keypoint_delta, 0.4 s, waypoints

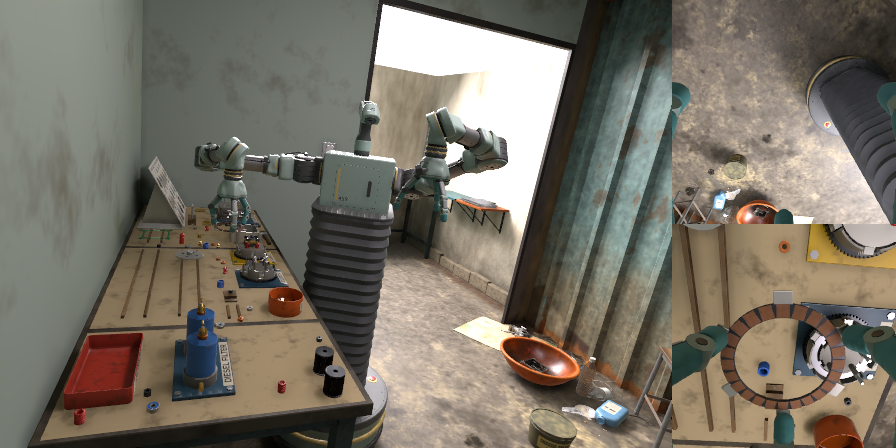R -308 370 1324, 1 100 0, 99 -1 -11, 94, tips 0 -54 146, 48 28 147, -48 28 147. L 282 207 1136, 0 100 0, -99 0 10, 142, tips 0 82 147, 71 -41 147, -71 -41 147. Base. Camera 550, 3 24 97, 99 -13 0

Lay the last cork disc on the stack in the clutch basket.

R601526480516501505485501494t500515499i480488498m520489498 L500500500500500500500500500 B500500500
